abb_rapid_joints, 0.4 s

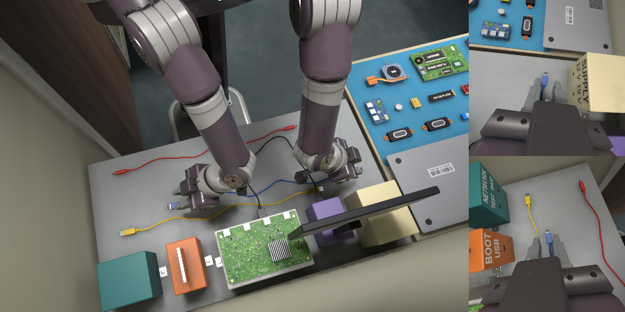R joints -23 72 25 51 139 -60 -33, 488 -149 69, -6 -64 -77, -100 8 1, 26. L joints -5 72 19 65 116 -46 -34, 524 291 69, 6 64 -76, 100 -9 0, 26. Torso joints 858. Base. Camera 684 -57 813, -34 8 -94, 27 96 -1
T_ROB_R: MoveAbsJ [-22.6,72.2,25.2,51.4,138.8,-59.8,-32.8], vmax, fine, tool0;
T_ROB_R: g_MoveTo 25.7;
T_ROB_L: MoveAbsJ [-5.3,71.9,18.8,65.4,115.6,-45.8,-34.3], vmax, fine, tool0;
T_ROB_L: g_MoveTo 25.7;
Set_torso [858.5];
Set_base [0.0,0.0,0.0];

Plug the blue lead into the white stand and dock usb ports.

T_ROB_R: MoveAbsJ [-22.4,73.8,25.0,50.4,138.3,-59.6,-32.3], vmax, fine, tool0;
T_ROB_L: MoveAbsJ [-4.7,73.4,18.5,64.3,115.4,-45.5,-34.7], vmax, fine, tool0;
Set_base [-0.1,0.0,0.0];
